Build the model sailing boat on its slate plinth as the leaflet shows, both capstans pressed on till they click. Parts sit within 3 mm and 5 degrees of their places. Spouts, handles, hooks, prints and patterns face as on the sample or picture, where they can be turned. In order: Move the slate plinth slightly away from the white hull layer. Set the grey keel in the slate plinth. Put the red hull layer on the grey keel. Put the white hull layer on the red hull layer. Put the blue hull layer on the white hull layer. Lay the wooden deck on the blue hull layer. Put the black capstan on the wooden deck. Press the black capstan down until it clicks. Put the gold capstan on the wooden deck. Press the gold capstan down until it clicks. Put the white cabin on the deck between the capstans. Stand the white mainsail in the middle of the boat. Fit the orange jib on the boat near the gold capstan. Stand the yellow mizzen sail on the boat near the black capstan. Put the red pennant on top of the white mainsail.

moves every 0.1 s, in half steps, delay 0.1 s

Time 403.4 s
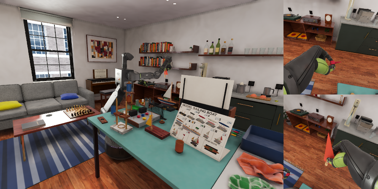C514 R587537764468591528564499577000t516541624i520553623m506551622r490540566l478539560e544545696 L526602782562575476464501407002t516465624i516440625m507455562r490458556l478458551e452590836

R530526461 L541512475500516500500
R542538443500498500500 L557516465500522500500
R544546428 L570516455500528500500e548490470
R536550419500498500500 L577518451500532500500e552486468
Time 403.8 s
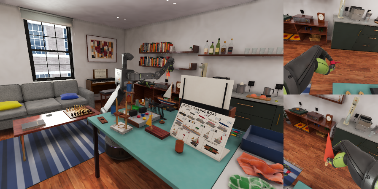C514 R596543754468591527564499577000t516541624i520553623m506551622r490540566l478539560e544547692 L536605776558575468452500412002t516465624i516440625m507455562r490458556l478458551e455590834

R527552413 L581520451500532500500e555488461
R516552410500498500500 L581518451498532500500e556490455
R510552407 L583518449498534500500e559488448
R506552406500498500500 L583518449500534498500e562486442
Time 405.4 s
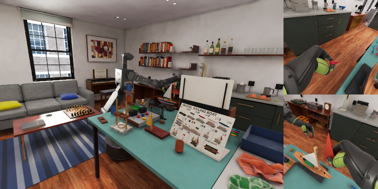C514 R606589672464589526560501580000t516541624i520553623m506551622r490540566l478539560e537567647 L591617741520575437406498467002t516465624i516440625m507455562r490458556l478458551e486575801

R468536479 L488498500
R482524503499496494500
R486510514
hold
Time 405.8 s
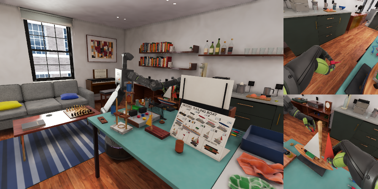C514 R603598666464590526559500581000t516541624i520553623m506551622r490540566l478539560e532572641 L591617741520575438406498467002t516465624i516440625m507455562r490458556l478458551e486575801

hold
hold
R483494511499498492500
R482496515499500492500
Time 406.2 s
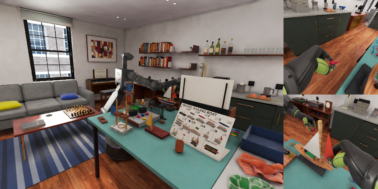C514 R603598667464590526559500581000t516541624i520553623m506551622r490540566l478539560e532573641 L591617741520575438406498467002t516465624i516440625m507455562r490458556l478458551e486575801

R482500515
R484500513499500494500
R485498510
hold
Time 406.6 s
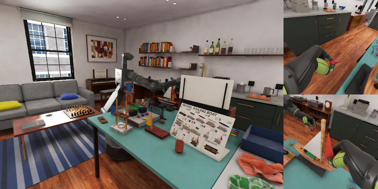C514 R602599668467591525559499581000t516541624i520553623m506551622r490540566l478539560e530575640 L591617741520575438406498467002t516465624i516440625m507455562r490458556l478458551e486575801

hold
R487498508501498496500
R487500508
R487500508
R487500508
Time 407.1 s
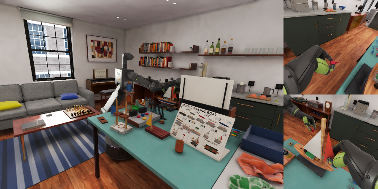C514 R602600668467591526559498581000t516541624i520553623m506551622r490540566l478539560e530575640 L591617741520575438406498467002t516465624i516440625m507455562r490458556l478458551e486575801

R487500508
R487500506
hold
R487496508
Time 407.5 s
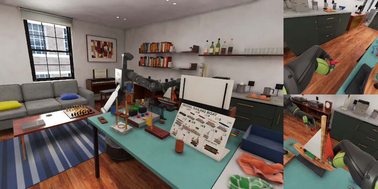C514 R602601668467591526559498581000t516541624i520553623m506551622r490540566l478539560e530576640 L591617741520575438406498467002t516465624i516440625m507455562r490458556l478458551e486575801

hold
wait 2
R487498508t500508498i503502501m500502502r500500499l500500499
R487502508t501518493i502497499m500498500r500500497l501500497
R487504508t502526487i500491496m500493497
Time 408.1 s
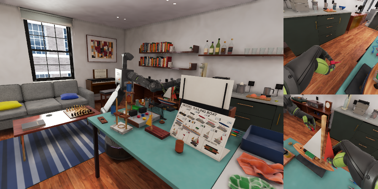C514 R602601668467591526559498581000t517541624i522555624m506552623r490540565l478539559e530576640 L591617741520575438406498467002t516465624i516440625m507455562r490458556l478458551e486575801

R487506506t501524489i498488495m499490495r500500497
R487510506i498487494m499489494r500500497l501501497
R487512506
R487514506t500522489r500500497
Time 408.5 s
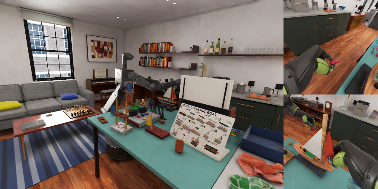C514 R602602668467591526559498581000t518544623i523556624m505553623r490540561l479540556e530576640 L591617741520575438406498467002t516465624i516440625m507455562r490458556l478458551e486575801

R487516506r500500497l500500498
R487518506
R486520504r500501497l500500498
R486522504
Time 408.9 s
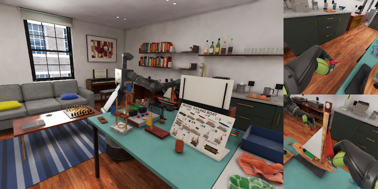C514 R603603669468591526559497581000t519544623i523556624m505552623r491540559l479540553e530576640 L591617741520575438406498467002t516465624i516440625m507455562r490458556l478458551e486575800

R486518504
Rt498522490r499501499l500501499
hold
hold
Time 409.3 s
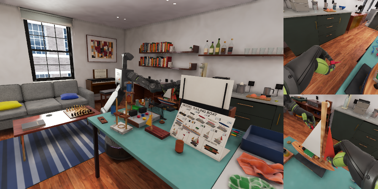C514 R603606668467591526559498581000t519544623i523556624m505552623r490541557l479541552e529577640 L592617741520575437406498467002t516465624i516440625m507455562r490458556l478458551e486575801

Ri498487495r500502499l500501499
hold
R485500508499498496500
R485500506
R486500504501498496500
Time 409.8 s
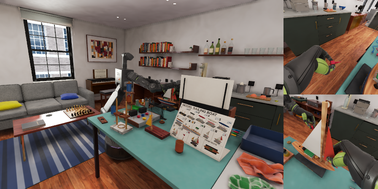C514 R602606668467591526559498581000t519543624i524556624m505552623r490543556l478542551e529578640 L591617741520575438406498467002t516465624i516440625m507455562r490458556l478458551e486575801

R486500504
R485502506501498496500t497522489i497486494m500489494
R485502506501498496500
R484502504501498496500
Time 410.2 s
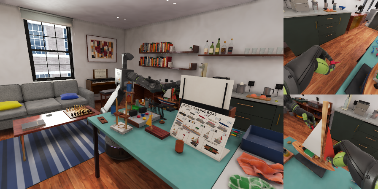C514 R602606668468591527558496581000t519543624i524556624m506552623r490543556l478542551e529578640 L591617741520575438406498467002t516465624i516440625m507455562r490458556l478458551e486575801

Rm499490495
R484502504502498498500
R485504506
R485508506
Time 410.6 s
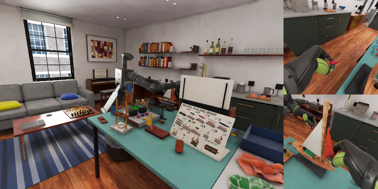C514 R602606667468590529558495581000t519543624i524555624m508552623r490543556l478542551e529578640 L591617741520575437406498467002t516465624i516440625m507455562r490458556l478458551e486575801

R485510508
R485512508
R485514508
R485516506
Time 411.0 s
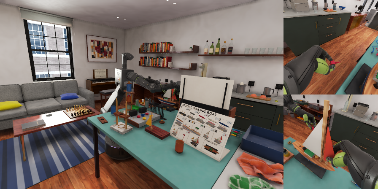C514 R602606667468590529558494582000t519543624i524555624m508552623r490543556l478542551e529578640 L591617741520575438406498467002t516465624i516440625m507455562r490458556l478458551e486575801

R485510508
R485504508
R485502508499498496500
hold
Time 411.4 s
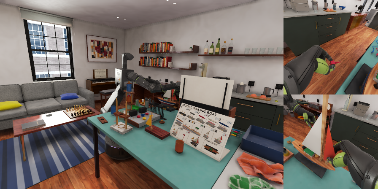C514 R602609667468590529558494582000t517542624i524555624m508552623r490543556l478542551e529579640 L592617741520575437406498467002t516465624i516440625m507455562r490458556l478458551e486575801

Rt500523489m497490494
hold
hold
Rt501522490m499489493
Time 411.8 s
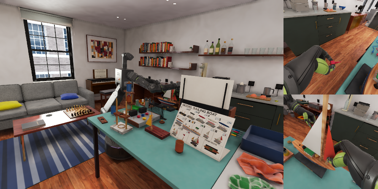C514 R602609667468590529557494582000t517542624i524555624m506552623r490543556l478542551e529579640 L591617741520575438406498467002t516465624i516440625m507455562r490458556l478458551e486575801

R485500508499500496500
R485500508499502496500
hold
R485500508498500498500
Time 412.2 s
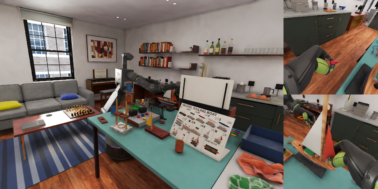C514 R602609667468590530558494581000t517542624i524555624m505552622r490543556l478542551e528579639 L591617741520575438406498467002t516465624i516440625m507455562r490458556l478458551e486575801

R487500508498500498500
R487500508500502498500i497487494m500488493
hold
R485502506
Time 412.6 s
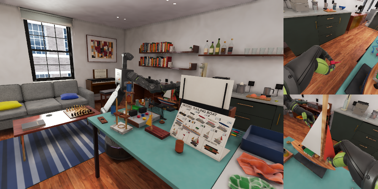C514 R602609667468590530559495580000t517542624i524554624m505552622r490543556l478542551e528579639 L591617741520575437406498467002t516465624i516440625m507455562r490458556l478458551e486575801

R485500506497502496500m498490495
hold
R487502506
R487502506500500498500m500488493
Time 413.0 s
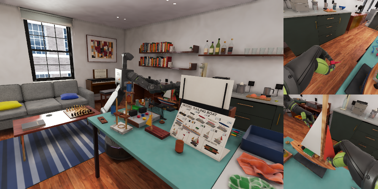C514 R602609667469590530560495580000t518542624i523554624m505552623r490543556l478542551e527580638 L591617741520575437406498467002t516465624i516440625m507455562r490458556l478458551e486575801

R487502506500502498500m501487492
Rm500488493
R487502506m498491495
R487504506
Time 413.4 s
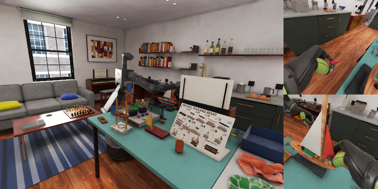C514 R602610667469590530561495579000t518542624i523554624m506551622r490543556l478542551e527580638 L591617741520575438406498467002t516465624i516440625m507455562r490458556l478458551e486575801

R487506506
Rm499490494
R487506506
hold
Rm497492495
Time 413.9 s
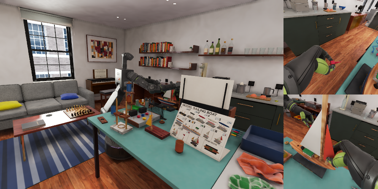C514 R602610667469590530561494579000t519542624i523554624m508552623r490543556l478542551e527580638 L591617741520575438406498467002t516465624i516440625m507455562r490458556l478458551e486575801

hold
hold
Rt498522490m499490494
hold
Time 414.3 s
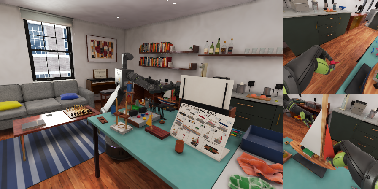C514 R602610667469590530561495579000t519542624i523554624m506551622r490543556l478542551e527580638 L591617741520575437406498467002t516465624i516440625m507455562r490458556l478458551e486575801

hold
R487504506500498500500m497492496
hold
hold
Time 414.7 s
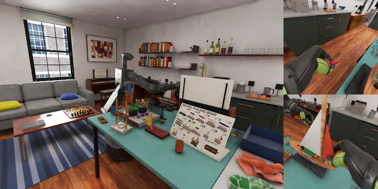C514 R603610667468590531561495579000t519542624i523554624m508552622r490543556l478542551e528580639 L591617741520575437406498467002t516465624i516440625m507455562r490458556l478458551e486575801

R487502508500498498500m498490495
hold
hold
R485502506500498498500m500489493
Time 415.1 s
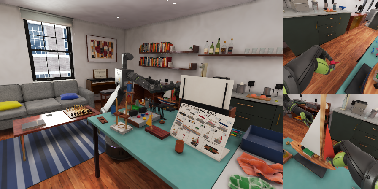C514 R603610667468589531561495579000t519542624i523554624m505551622r490543556l478542551e528579640 L591617741520575438406498467002t516465624i516440625m507455562r490458556l478458551e486575801

hold
R485502508500498498500
Rt497522490m503487492
R485502508500498498500
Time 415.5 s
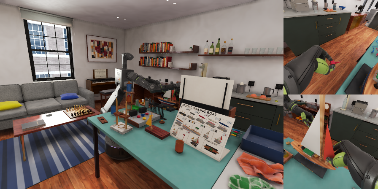C514 R603610667467589531560495580000t519542624i523554624m502550621r490543556l478542551e529579640 L591617741520575438406498467002t516465624i516440625m507455562r490458556l478458551e486575801

hold
R485502508m501490494
hold
hold
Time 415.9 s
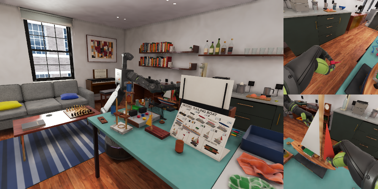C514 R603610667466589531560494580000t519542624i523554624m505550622r490543556l478542551e529579641 L591617741520575437406498467002t516465624i516440625m507455562r490458556l478458551e486575801

Rt496522490m500491495
R485500508
R485498510500496498500
Rt496522490i497487494m502489494
R483496511497496496500
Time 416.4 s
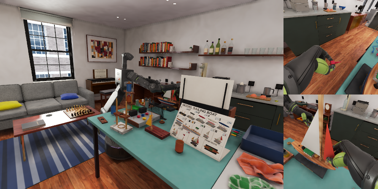C514 R603610667465588531559495581000t519542624i523554624m503550622r490543556l478542551e530578641 L591617741520575438406498467002t516465624i516440625m507455562r490458556l478458551e486575801

R483494509
Rt496522490i499488495m503489493
R485494510499496496500
hold
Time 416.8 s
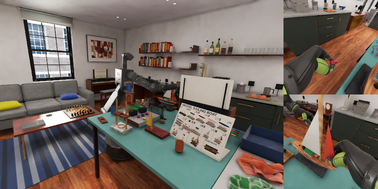C514 R603610667465589530558495581000t518542624i521554624m503550622r490543556l478542551e530578642 L591617741520575438406498467002t516465624i516440625m507455562r490458556l478458551e486575801

Rm502490494
hold
hold
Rt495522490i498487494m503489493
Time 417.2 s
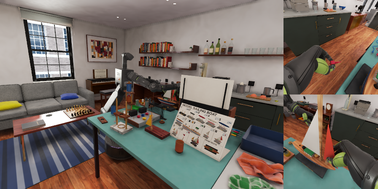C514 R603610667464588530558495582000t518542624i522554624m502549622r490543556l478542551e531577643 L591617741520575437406498467002t516465624i516440625m507455562r490458556l478458551e486575801

hold
R482494513497496494500
Ri500489495m501491495
hold
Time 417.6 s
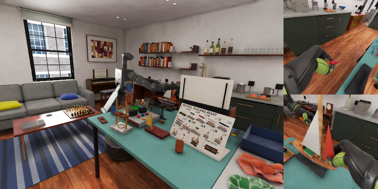C514 R603610667464589529557496582000t518542624i520554624m504550622r490543556l478542551e531577643 L591617741520575438406498467002t516465624i516440625m507455562r490458556l478458551e486575801

R482494513499496494500
Ri498487494m502491494
R482494513499496494500
R482494513497496494500m501492495
